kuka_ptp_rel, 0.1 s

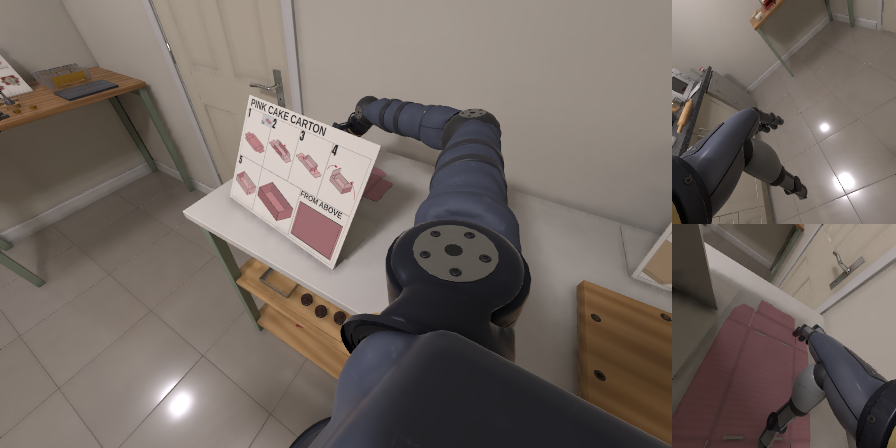R joints 78 85 -91 60 103 -41 -12, 488 -717 46, 0 0 -100, 95 -30 0, 96, tips 15 -36 106, 21 130 107, 4 130 108, -13 131 104, -31 125 83. L joints 33 12 -2 119 13 -114 9, 531 238 120, 0 0 -100, -100 0 0, 96, tips 15 12 123, 21 -106 124, 4 -106 125, -13 -107 122, -28 -104 102. Torso joints 694. Base. Head -58 46. Camera 92 -68 526, 37 -59 -72, -85 -53 0

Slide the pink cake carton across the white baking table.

R: PTP_REL {A1 -1.59, A2 -0.53, A3 -0.43, A4 -0.51, A5 1.24, A6 1.84, A7 -0.29}
L: PTP_REL {A1 -0.05, A2 0.03, A3 0.09, A4 0.10, A5 0.06, A6 -0.04, A7 -0.02}
